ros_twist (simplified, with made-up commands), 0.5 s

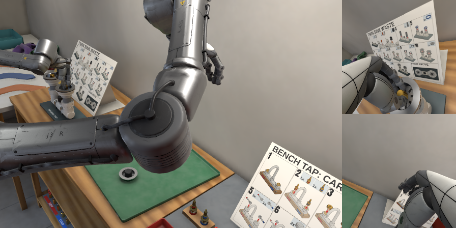R 668 -141 489, 0 0 -100, 100 0 0, 104, tips 9 -10 133, 25 112 135, 7 113 135, -11 113 131. L 439 588 193, 0 0 -100, -51 -86 0, 10, tips 16 -36 134, 25 -61 136, 6 -64 136, -11 -43 69. Base. Camera 239 -785 843, 42 75 -51, 88 -46 5

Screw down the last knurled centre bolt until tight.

right_twist: {linear: {x: -0.001, y: 0.000, z: 0.000}, angular: {x: 0.00, y: 0.00, z: 0.00}}
right_gripper: {position: 0.104}
right_thumb: {thumb_x: 0.000, thumb_y: 0.000, thumb_z: 0.000}
right_index: {index_x: 0.000, index_y: 0.000, index_z: 0.000}
right_middle: {middle_x: 0.000, middle_y: 0.000, middle_z: 0.000}
right_ring: {ring_x: 0.000, ring_y: 0.000, ring_z: 0.000}
left_twist: {linear: {x: -0.001, y: 0.001, z: -0.002}, angular: {x: -0.01, y: 0.01, z: -1.86}}
left_gripper: {position: 0.000}
left_thumb: {thumb_x: 0.000, thumb_y: 0.000, thumb_z: 0.000}
left_index: {index_x: 0.000, index_y: 0.000, index_z: 0.000}
left_middle: {middle_x: 0.000, middle_y: 0.000, middle_z: 0.000}
left_ring: {ring_x: 0.000, ring_y: -0.002, ring_z: -0.010}
cmd_vel: {linear: {x: 0.000, y: 0.000}, angular: {z: 0.000}}
